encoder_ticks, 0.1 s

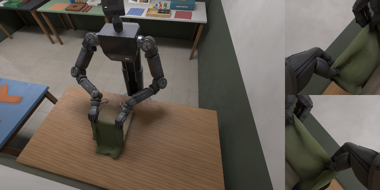R joints 34 33 -64 101 -26 -48 71, 591 -82 176, 62 4 -78, 76 23 61, 1, tips 15 30 105, 14 44 106, 4 43 105, -10 38 102, -23 40 92. L joints 20 26 -40 100 -15 -35 43, 598 91 176, 61 -10 -79, -74 29 -61, 2, tips 14 -25 105, 19 -41 105, 2 -39 106, -11 -39 102, -23 -40 92. Torso joints 841. Base. Camera 878 362 1045, -55 -15 -82, -21 98 -4
2440,2429,1323,3199,1753,1500,2860,1,15,30,105,14,44,106,4,43,105,-10,38,102,-23,40,92,2279,2342,1589,3183,1880,1654,2536,2,14,-25,105,19,-41,105,2,-39,106,-11,-39,102,-23,-40,92,841,0,0,2048

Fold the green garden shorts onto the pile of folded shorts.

2384,2443,1324,3239,1673,1486,2896,0,15,53,95,16,30,100,4,37,102,-10,37,101,-23,40,92,2209,2344,1607,3226,1806,1670,2567,0,15,-51,95,16,-28,99,4,-32,102,-11,-38,102,-23,-40,92,841,0,0,2048
